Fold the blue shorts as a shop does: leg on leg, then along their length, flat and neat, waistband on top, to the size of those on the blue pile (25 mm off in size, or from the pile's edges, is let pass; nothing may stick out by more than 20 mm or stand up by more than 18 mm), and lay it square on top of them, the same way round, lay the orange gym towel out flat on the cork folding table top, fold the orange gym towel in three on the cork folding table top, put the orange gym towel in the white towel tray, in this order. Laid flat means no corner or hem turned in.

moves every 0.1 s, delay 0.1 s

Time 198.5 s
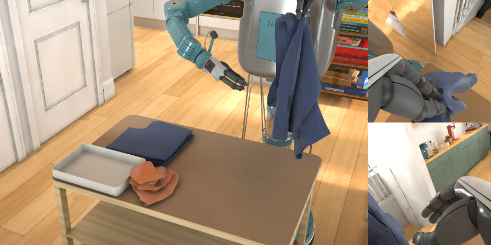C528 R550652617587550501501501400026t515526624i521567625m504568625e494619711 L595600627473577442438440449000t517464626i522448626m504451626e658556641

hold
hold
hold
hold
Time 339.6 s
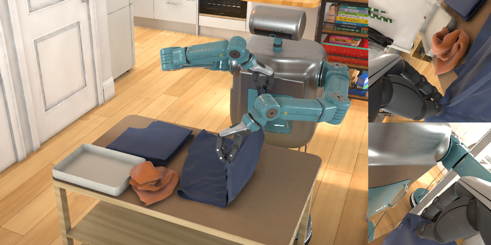C528 R577684671506599513600494504000t514536626i522552626m503551627e490659691 L536708584486594469596506473000t515463626i523449626m505450627e630676617

hold
hold
hold
hold
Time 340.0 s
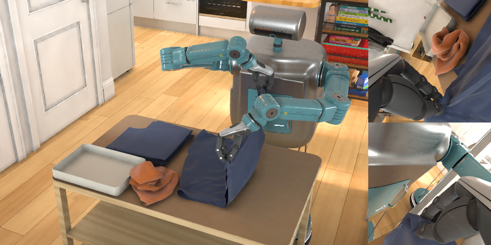C528 R577684671506599513600494504000t514536626i522552626m503551627e490659691 L536708584486594469596506473000t515463626i523449626m505450627e630676617

R498502501 L499502500
R496505503 L497504501
R493509504499500500500 L495506502
R491512505 L494507503499499501500
R489515506499501500500 L493509504
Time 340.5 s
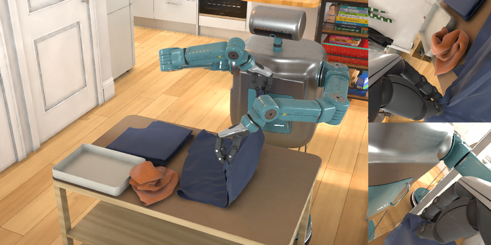C528 R576686672506599512600494504000t514536626i522552626m503551627e488661692 L535709584486594469596506473000t515463626i523449626m505450627e630677617

R488517507499501501500 L492511504499499501500
R487518507499501501500 L491512505
R486518507499501501500 L491511505499499501500
R486518508 L491511504499498501500
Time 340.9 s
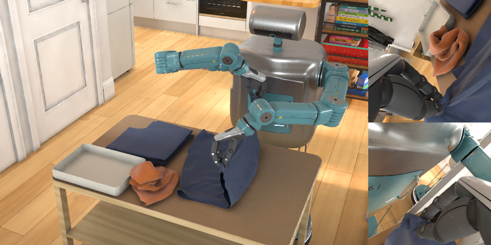C528 R571693675505599510600495503000t514536626i522552626m503551627e483665697 L532713586485593468596507475000t515463626i523449626m505450627e628680617

R487518508499501501500e488508517 L490511505e495504503
R487519507e489507517 L491512504500499501500e495503502
R486518507499501501500 L491511504499499501500
R486518507499501501500 L491511504499499501500
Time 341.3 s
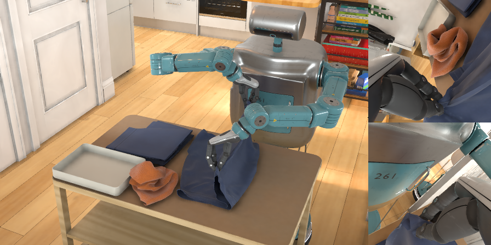C528 R565701678504600509600496502000t514536626i522552626m503551627e478669704 L528718588484593466597508477000t515463626i523449626m505450627e626681618

R487518508499501501500 L491511505499499501500
R489516507 L492510504499499501500
R491513505499501500500 L494508503500499501500
R493510504 L496506502500499501500
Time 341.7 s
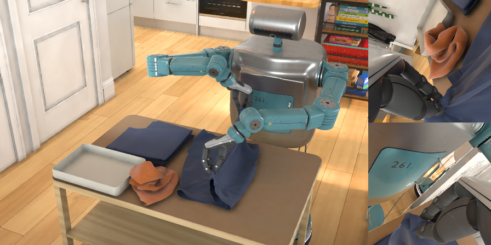C528 R559708681503600507600497500000t514536626i522552626m503551627e474674711 L524723590484592465597509478000t515463626i523449626m505450627e623683619

R495507503 L497504502
R497503502500500501500 L498502501
L499501500
R500500500
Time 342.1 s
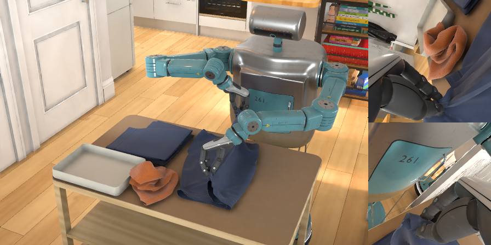C528 R557712682503600506600497500000t514536626i522552626m503551627e473676714 L523725591483592465597510479000t515463626i523449626m505450627e622685620

hold
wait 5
R498502501 L499501500
R495504503500501499500 L497502501499499500500
R492506504499502499500 L495504503
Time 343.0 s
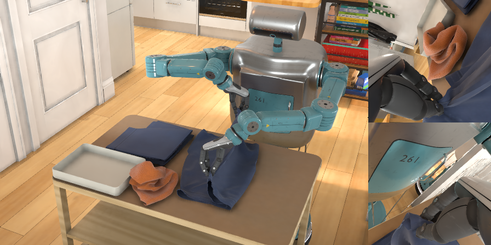C528 R557712682503600506600497500000t514536626i522552626m503551627e472676715 L523725591483592465597510479000t515463626i523449626m505450627e622685620

R489508506499502499500 L494505504499499501500
R487510507499502499500 L493507503
R485512508499502499500 L491508504499499501500
R484513509498503498500 L490508505499498501500
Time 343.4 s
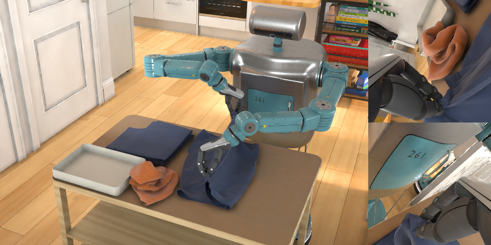C528 R552716685505600505600495496000t514536626i522552626m503551627e469679725 L520727592483591463598510480000t515463626i523449626m505450627e620686621

R484514509498503498500 L491508505
R484514508499503499500 L491508505499499501500
R484514508499503499500 L491509505499499502500
R484514509499503498500 L491509504499498502500
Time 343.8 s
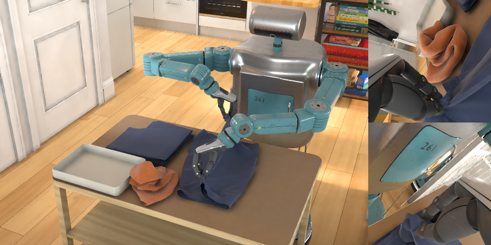C528 R546721688507600502599493493000t514537626i522552626m503551627e468681736 L516730594483591462598511482000t515463626i523449626m505450627e617687623

R484514509499503498500 L491508505
R484515508499503499500 L490508505499499501500
R484515508498503498500 L491509504499499501500
R485515508499503497500 L491509504
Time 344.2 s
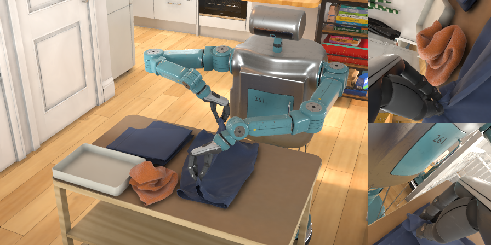C528 R539727691510600500599490488000t514537626i522552626m503551627e469682748 L512734596482590461598513484000t515463626i523449626m505450627e614690625

R485515508499503496500 L491509504
R485515508499503496500 L490509505
R485515508500503496500 L491509504
R487513507500502497500 L492507504
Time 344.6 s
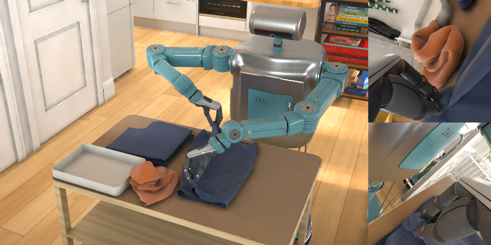C528 R532735695516599497597484484000t514537626i522552626m503551627e471681761 L508738598481590460598513484000t515463626i523449626m505450627e609692629

R489511505500502497500 L493506503
R492508504 L495505502
R494506503500501499500 L497504501
R497503502 L498502501
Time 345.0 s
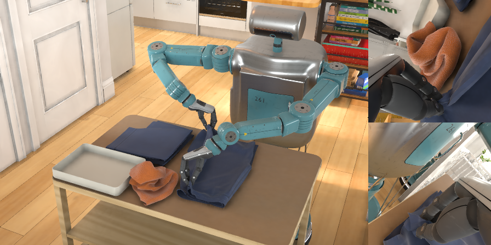C528 R528739697520598496596480481000t514537626i522552626m503551627e472680765 L505741599482590460598513484000t515463626i523449626m505450627e606693631

R499501501
hold
R500500500
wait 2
R500500500500501499500 L500500500500499500500
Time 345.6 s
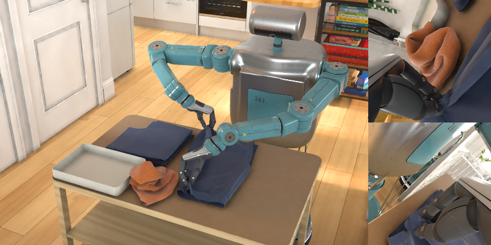C528 R527740697520598496596480481000t514537626i522552626m503551627e472680765 L505741600481590460598513484000t515463626i523449626m505450627e606693631

R499501500500503498500
R498502501499504498500 L499501500
R498502501499505498500 L499502501
R498502501499507498500 L498502501500499499500
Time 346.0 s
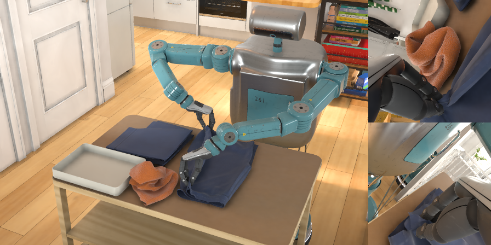C528 R527740697522597494595478477000t514537626i522552626m503551627e473680767 L505741600482590460598513485000t515463626i523449626m505450627e606693631

R498502501499508497500 L498502501
R497503501498508497500 L498502502499499499500
R497503501499509497500 L499502502499499499500
R497503501499509497500 L498502502500499499500
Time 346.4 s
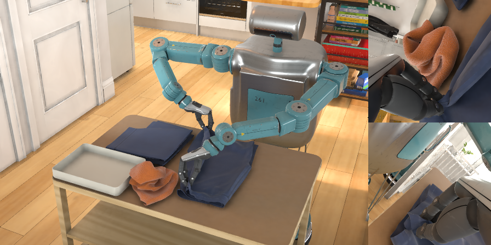C528 R526741697525596490590473467000t514537626i522552626m503551627e474678771 L504742600484590459598512487000t515463626i523449626m505450627e605693632

R497503501498509497500 L498502501500499499500
R496503501498509497500 L499503501500498499500
R497503501499509497500 L499502502
R497503501499509497500 L498502502
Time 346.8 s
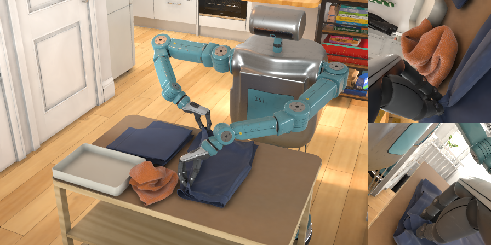C528 R525742697528595484584468456000t514537626i522552626m503551628e477676775 L504743601486590459599510489000t515463626i523449626m505450627e603693634

R497503501499508497500 L498502502499499499500
R497503501499507497500 L498502502
R497502501499506498500 L499502501
R498501500499505499500 L499502500500499500500
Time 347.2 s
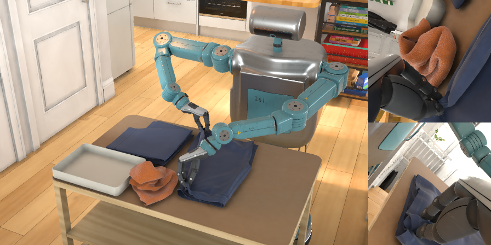C528 R523744697530593479576464446000t514537626i522552626m503551628e479674779 L503744602487590458599509490000t515463626i523449626m505450627e602693635

R499501500499504499500
hold
hold
Ri498489496
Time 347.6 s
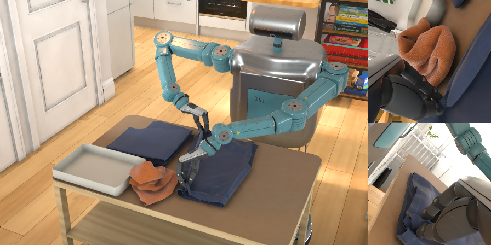C528 R523744697530593477574463444000t514537626i522552626m503551628e479673780 L503744601488590458599509491000t515463626i523449626m505450627e601693635

hold
hold
L500501500
Rt503513496i499496498m501497497 Lt501487496i497505498m500502497
Rt502500498i499508500m501508498 Lt500500498i499492501m499491499
